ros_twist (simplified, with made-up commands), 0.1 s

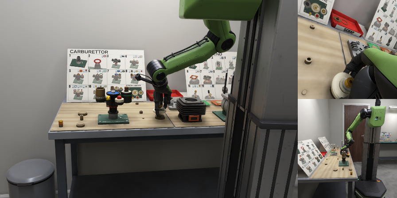R 140 -432 41, 0 -1 -100, -39 -92 1, 50, tips 15 12 124, 24 77 126, 6 78 125, -10 40 60. Base. Camera 220 719 414, -2 -96 -27, -100 1 4

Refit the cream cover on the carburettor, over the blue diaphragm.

twist: {linear: {x: 0.001, y: -0.005, z: 0.013}, angular: {x: 0.00, y: 0.00, z: 0.00}}
gripper: {position: 0.035}
thumb: {thumb_x: 0.000, thumb_y: 0.000, thumb_z: 0.000}
index: {index_x: 0.000, index_y: 0.000, index_z: 0.000}
middle: {middle_x: 0.000, middle_y: 0.000, middle_z: 0.000}
ring: {ring_x: 0.000, ring_y: 0.000, ring_z: 0.000}
cmd_vel: {linear: {x: 0.000, y: 0.000}, angular: {z: 0.00}}
